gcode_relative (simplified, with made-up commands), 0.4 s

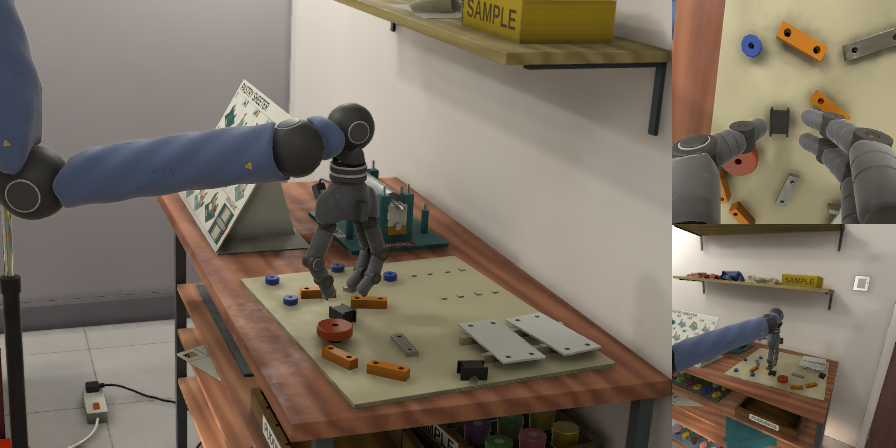R 450 -712 828, 0 0 -100, 91 -41 0, 37, tips 0 -30 176, 15 29 178, -15 29 178. Base. Camera -1007 -1558 1464, 82 49 -30, 52 -85 4

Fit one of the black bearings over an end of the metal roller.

G91 G1 X-7.7 Y-5.0 Z-2.6 A-0.2 B0.0 C0.2 S36.8
